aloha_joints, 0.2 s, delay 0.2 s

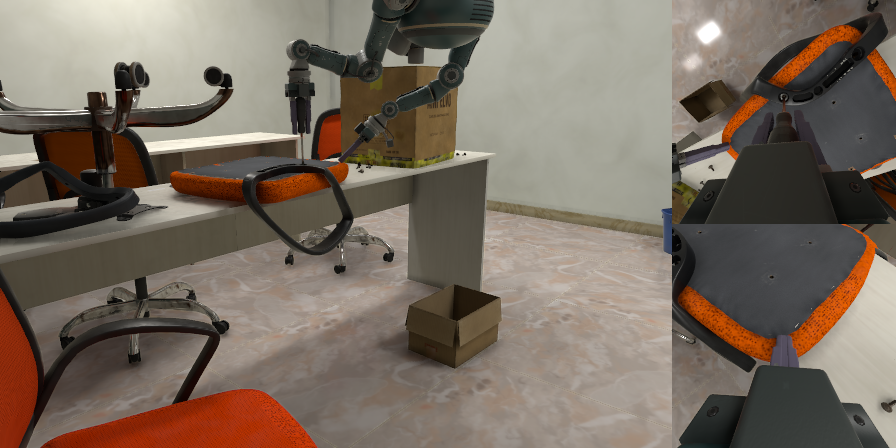R joints 6 -12 -43 56 1 -24 -8, 304 131 832, 46 53 -71, 76 -65 0, 0. L joints 33 -16 64 109 -38 -107 89, 242 352 948, 0 -1 -100, 34 94 -1, 30. Torso joints 705. Camera -1031 1351 1075, 72 -64 -25, -67 -74 -1
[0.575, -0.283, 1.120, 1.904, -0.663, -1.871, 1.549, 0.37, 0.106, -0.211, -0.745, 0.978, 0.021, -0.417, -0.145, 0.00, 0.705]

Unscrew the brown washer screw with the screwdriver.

[0.553, -0.272, 1.079, 1.923, -0.652, -1.895, 2.045, 0.00, 0.136, -0.239, -0.735, 0.881, 0.012, -0.379, -0.141, 0.00, 0.705]
